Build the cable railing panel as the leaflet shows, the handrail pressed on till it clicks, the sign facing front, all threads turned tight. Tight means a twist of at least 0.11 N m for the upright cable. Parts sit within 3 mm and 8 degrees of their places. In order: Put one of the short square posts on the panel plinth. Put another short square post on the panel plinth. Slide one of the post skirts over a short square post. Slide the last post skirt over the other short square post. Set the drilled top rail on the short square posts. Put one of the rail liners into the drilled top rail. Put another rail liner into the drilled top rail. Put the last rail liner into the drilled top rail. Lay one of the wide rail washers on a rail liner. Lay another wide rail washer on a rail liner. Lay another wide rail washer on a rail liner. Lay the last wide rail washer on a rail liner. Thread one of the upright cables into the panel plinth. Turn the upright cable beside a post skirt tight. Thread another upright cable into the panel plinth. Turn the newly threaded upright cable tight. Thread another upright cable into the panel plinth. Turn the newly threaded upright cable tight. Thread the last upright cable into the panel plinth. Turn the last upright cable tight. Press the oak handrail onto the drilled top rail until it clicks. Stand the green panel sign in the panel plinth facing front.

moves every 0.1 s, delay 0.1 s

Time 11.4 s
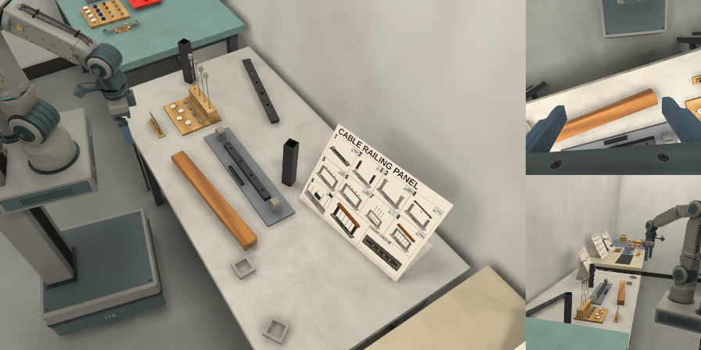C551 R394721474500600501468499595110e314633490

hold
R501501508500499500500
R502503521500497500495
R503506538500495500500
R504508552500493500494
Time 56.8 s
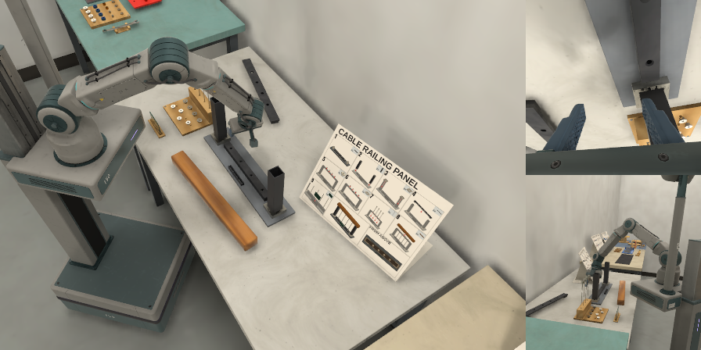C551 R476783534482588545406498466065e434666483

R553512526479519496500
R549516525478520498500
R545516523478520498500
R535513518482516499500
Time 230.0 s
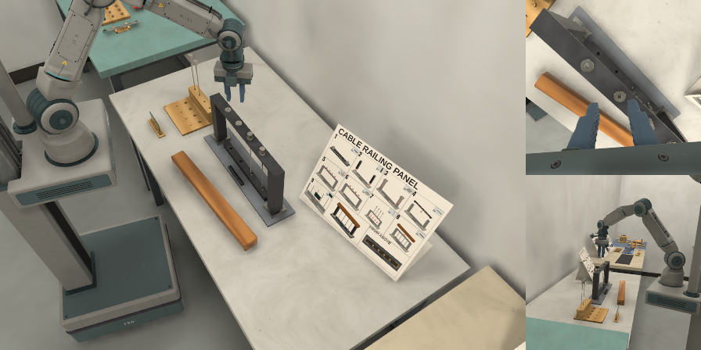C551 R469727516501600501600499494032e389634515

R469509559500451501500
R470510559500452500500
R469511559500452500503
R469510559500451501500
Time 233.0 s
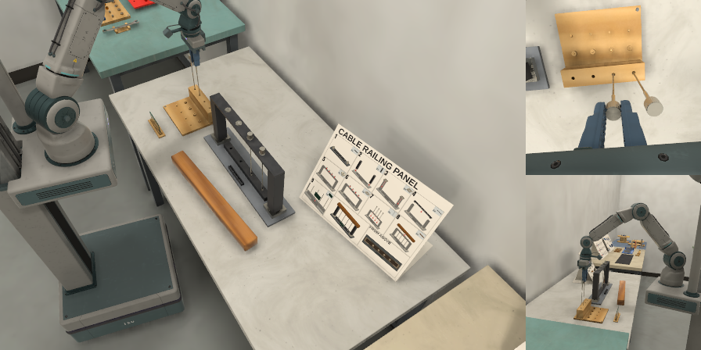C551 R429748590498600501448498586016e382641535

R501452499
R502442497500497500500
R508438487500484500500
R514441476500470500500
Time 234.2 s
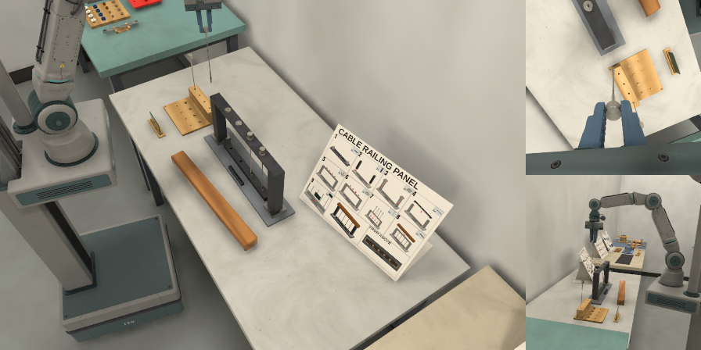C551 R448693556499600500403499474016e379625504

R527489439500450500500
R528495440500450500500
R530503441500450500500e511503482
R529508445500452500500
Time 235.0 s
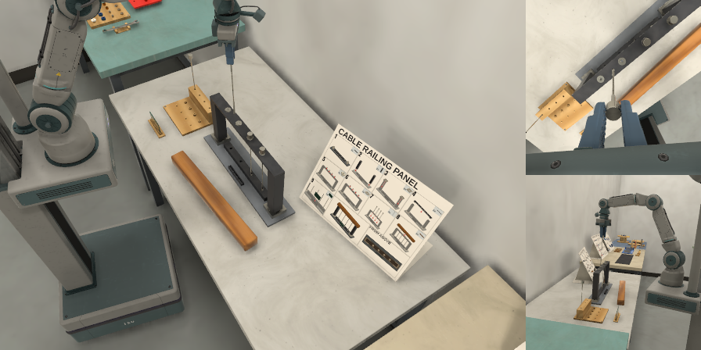C551 R470691513499600501497501400016e387626488

hold
hold
R502501495
R505503490
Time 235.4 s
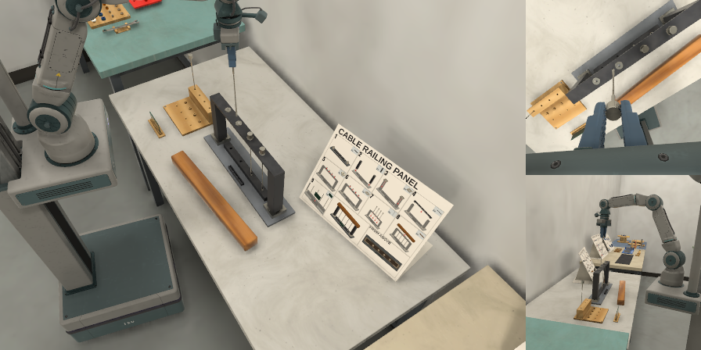C551 R470691512500600501503501400016e387626487

R505506489
R503508493
R501505497
hold
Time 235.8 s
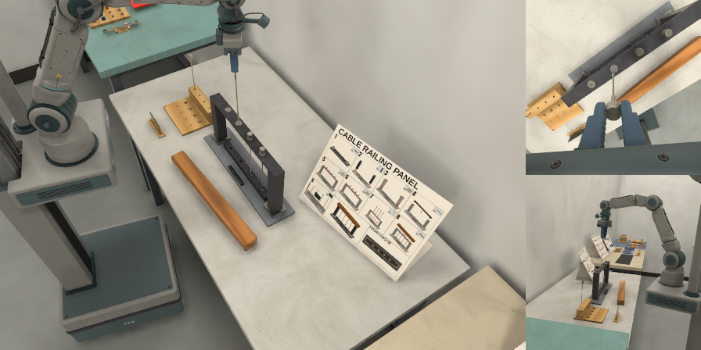C551 R472693508500600501503501400016e388626486

hold
hold
R500500500
R500502500
R500504500500500501500
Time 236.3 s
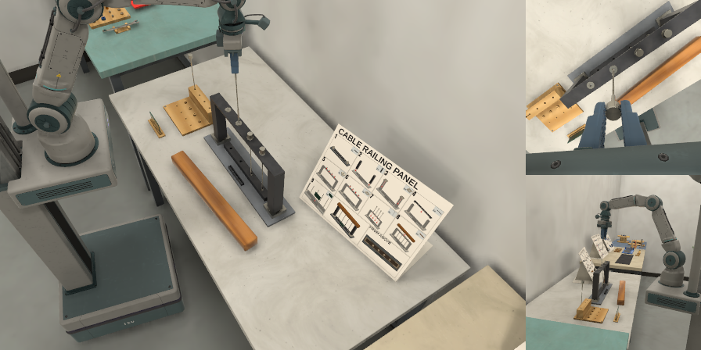C551 R472694508500600501503501400016e388626486

R500505500
R500505500
R500505500
R500505500
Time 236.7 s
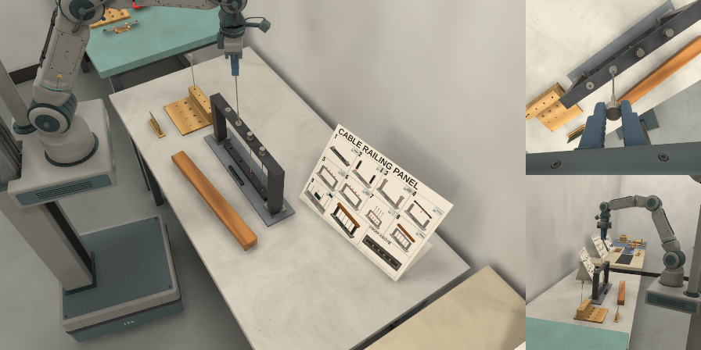C551 R472696508499600501503501400016e389627486

R500503500
hold
hold
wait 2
R500510500
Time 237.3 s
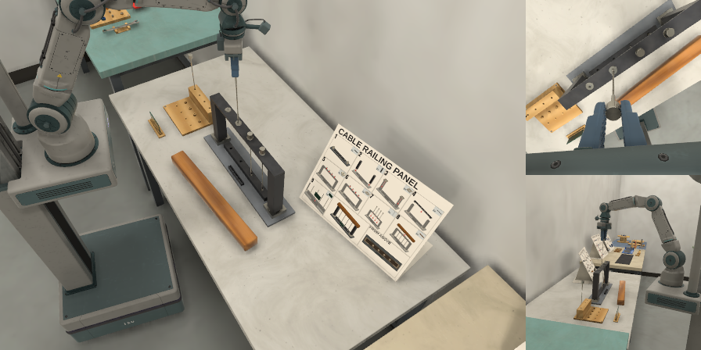C551 R472697508499600501503501400016e389627486

R500521500
R500529500
R500532500
R499539499
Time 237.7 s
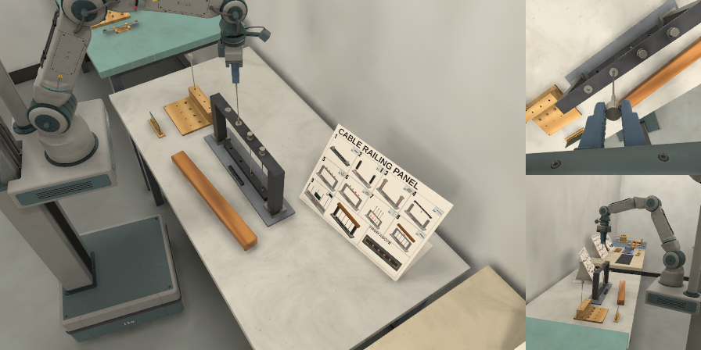C551 R473704508499600500503500400016e391628486

R499545499
R500549500
R500548500
R500541500
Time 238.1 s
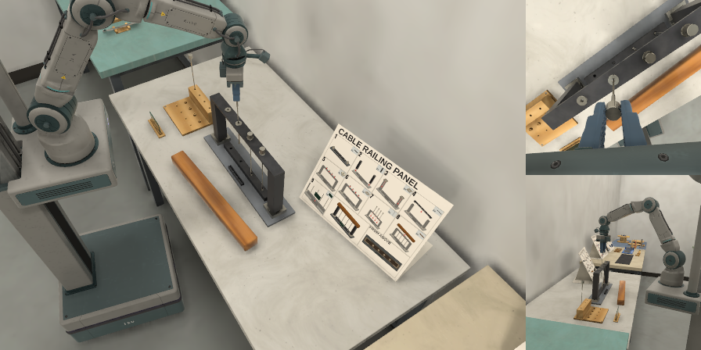C551 R472722508499600500502500400016e395631486

R500531500
R499516500
R499506500
hold
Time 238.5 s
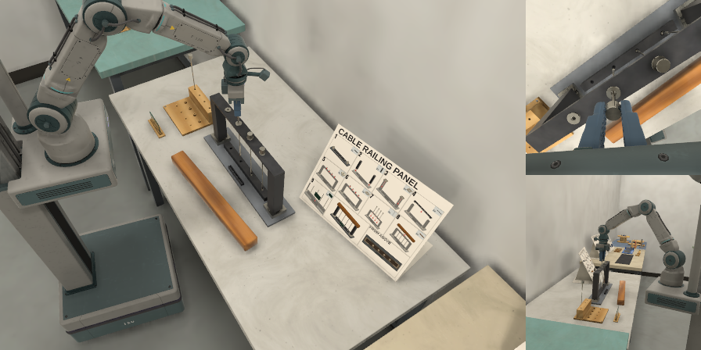C551 R472736508499600500502500400016e400634486

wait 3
R500499500
hold
R500499500
hold
hold
R500506500
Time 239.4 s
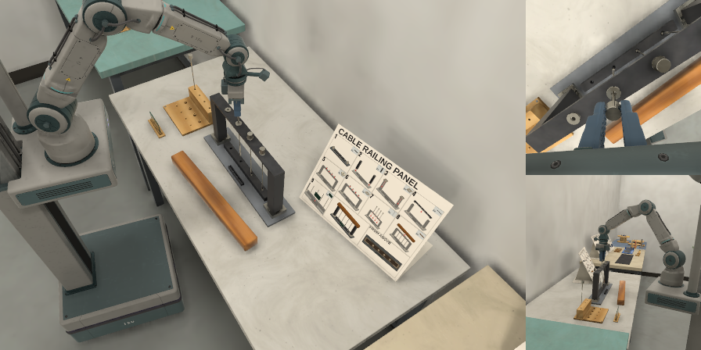C551 R472736508499600500502500400016e400634486

R500512500
R500516499
R500514499
R500509500
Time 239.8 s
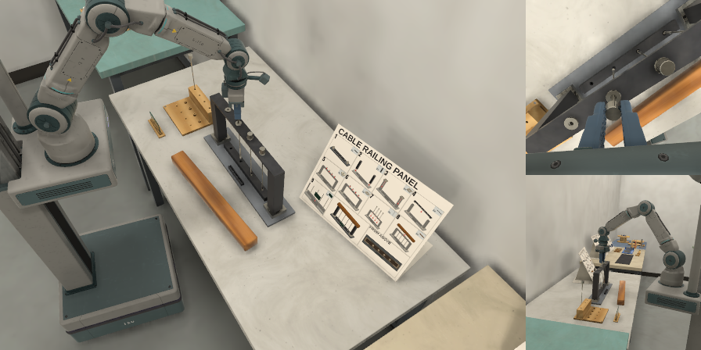C551 R473740508499600500502500400016e402636486

hold
hold
hold
R499501499
R499503500
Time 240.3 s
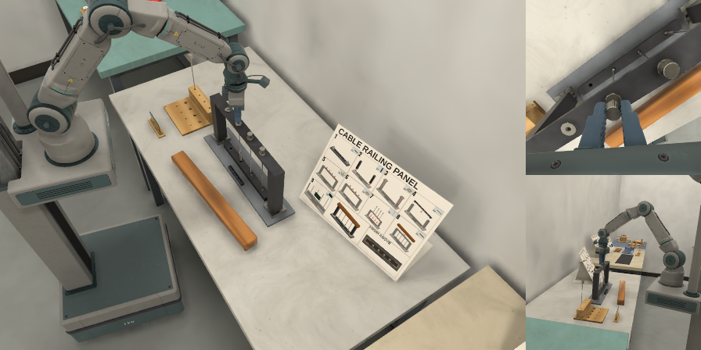C551 R473742508499600500502500400016e403636486

R500504500
R500504500
R500504500
R500504500
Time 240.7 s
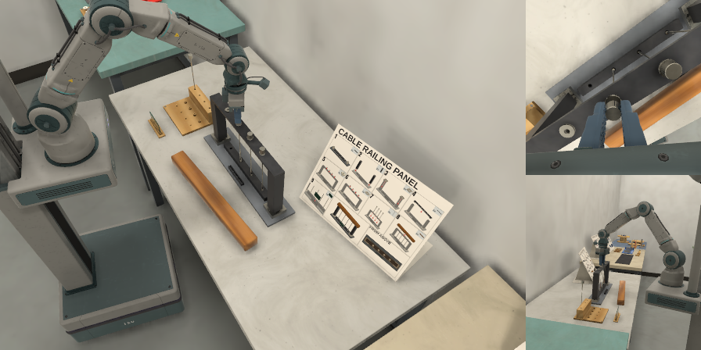C551 R473744507499600500502500400016e403637486

R500504500e501501505
R500505500e501501505
R500500500
hold
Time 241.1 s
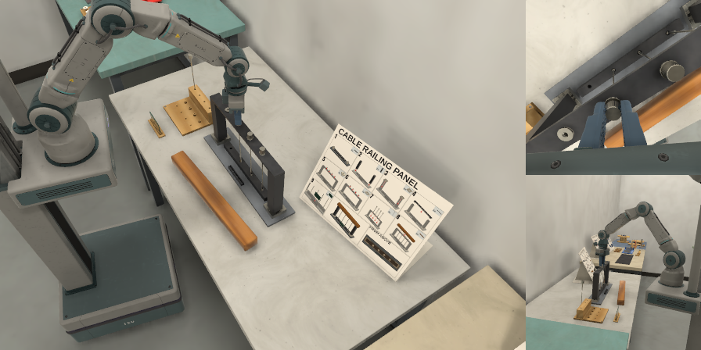C551 R473745507499600500502500400016e404637488

hold
hold
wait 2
R500500500500504500500
R499500500499522500500
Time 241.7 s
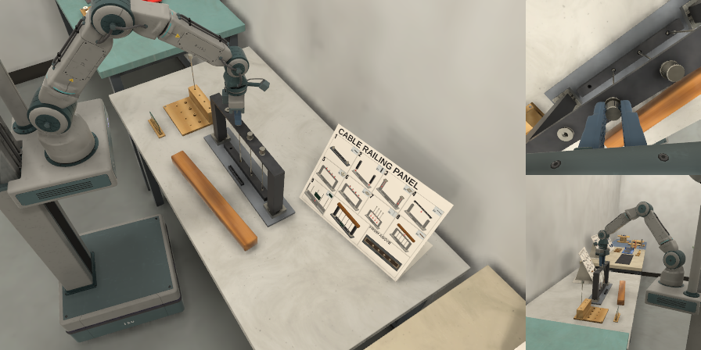C551 R473745507499600500502500400016e404637488

R499500501499542500500
R500500501500552500500
R500500501500554500500
R500500501500554500500
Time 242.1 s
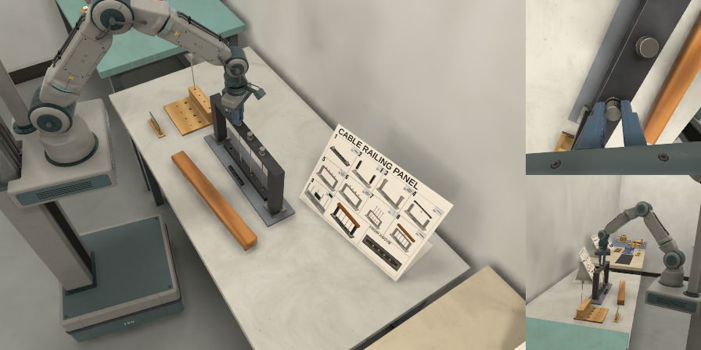C551 R473745508499600500446500416016e403637491

R500500501500554500500
R500500501500554500500
R500500501500555500500
R500500501500555500500
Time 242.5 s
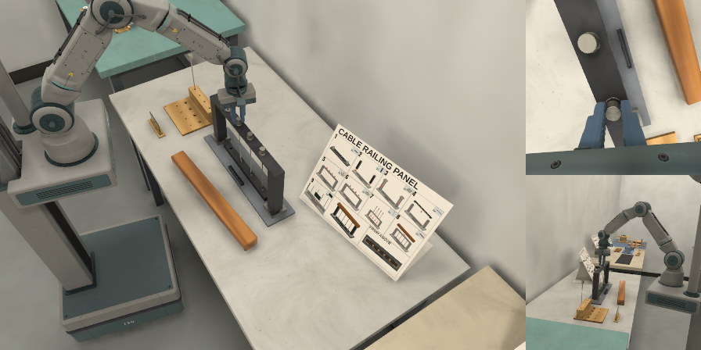C551 R473745508500600501402500479016e402637497

R500500501500554500500
R500500501500554500500e497503519
R500500501500554500500
R500500501500554500500
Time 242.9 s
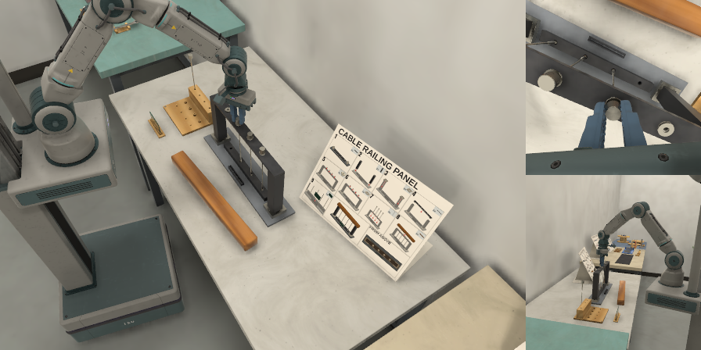C551 R473745508500600501416499555016e401638504

R500500500500552500500
R500500500500540500500
R500500501500527500500
R500500501500520500500
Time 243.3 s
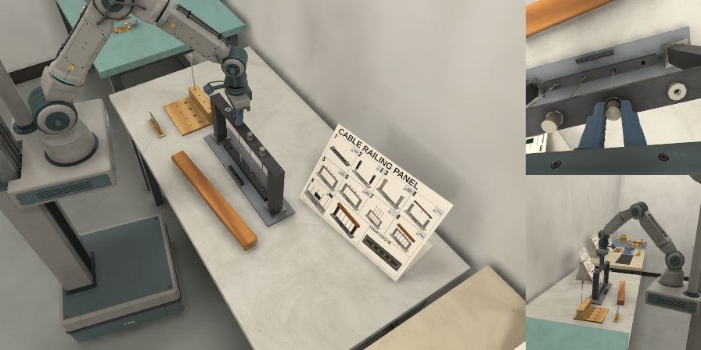C551 R473745508500600501467499594016e400639510

R500500501500518500500
R500500501500517500500
R500500501500520500500
R500500500500532500500e499505514
